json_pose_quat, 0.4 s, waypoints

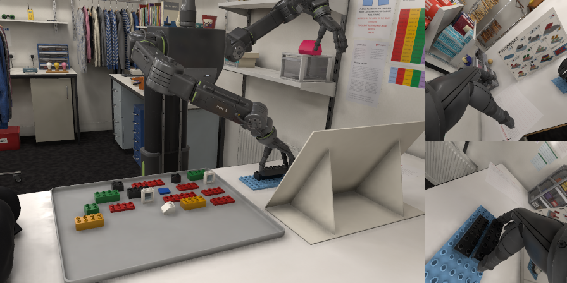R 565 24 55, -1 0 -100, 21 98 0, 81, tips 12 -13 102, 18 90 104, 3 90 105, -10 82 102, -23 82 89. L 499 300 424, 0 0 -100, -100 0 0, 81, tips 13 10 103, 18 -89 104, 3 -89 105, -11 -90 102, -24 -88 86. Base. Camera 1326 -808 471, -76 58 -29, 59 81 5
{"right": {"position": [0.565, 0.024, 0.055], "rotation": [0.004, -0.103, -0.995, -0.001], "gripper": 0.081, "thumb": [0.012, -0.013, 0.102], "index": [0.018, 0.090, 0.104], "middle": [0.003, 0.090, 0.105], "ring": [-0.010, 0.082, 0.102], "little": [-0.023, 0.082, 0.089]}, "left": {"position": [0.499, 0.300, 0.424], "rotation": [0.000, 0.708, -0.706, 0.001], "gripper": 0.081, "thumb": [0.013, 0.010, 0.103], "index": [0.018, -0.089, 0.104], "middle": [0.003, -0.089, 0.105], "ring": [-0.011, -0.090, 0.102], "little": [-0.024, -0.088, 0.086]}, "base": [0.000, 0.000, 0.000]}

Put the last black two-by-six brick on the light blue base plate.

{"right": {"position": [0.568, 0.025, 0.049], "rotation": [0.061, -0.098, -0.993, -0.011], "gripper": 0.075, "thumb": [0.012, 0.010, 0.105], "index": [0.017, 0.071, 0.108], "middle": [0.004, 0.079, 0.106]}, "left": {"position": [0.499, 0.299, 0.424]}}
